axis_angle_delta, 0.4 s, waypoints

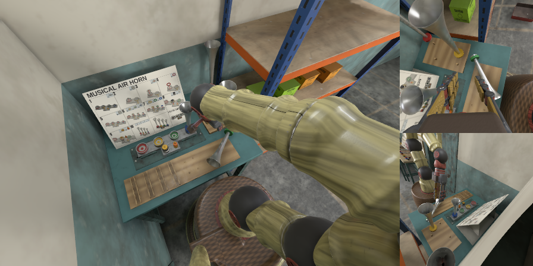R 370 -42 197, 26 -29 -92, -92 -36 -15, 44. Camera 34 165 775, 47 -20 -86, -39 -92 0

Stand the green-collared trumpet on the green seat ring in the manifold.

position: -2.8 -4.8 -7.1; rotation: -0.60 0.07 0.80 22.8
